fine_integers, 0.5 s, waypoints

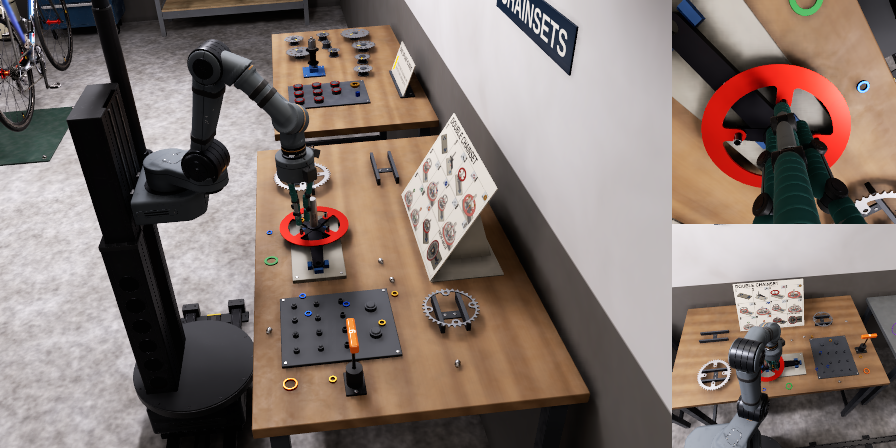R 427 -181 85, 1 1 -100, -100 -10 -1, 16. Base. Camera 450 -1658 1070, 4 82 -57, 100 -8 -5
42702,-18100,8538,-23195,21066,-26,1599,0,0,0

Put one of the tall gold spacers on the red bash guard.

42460,-18188,7489,-23193,21066,-27,1167,-2,-51,-1
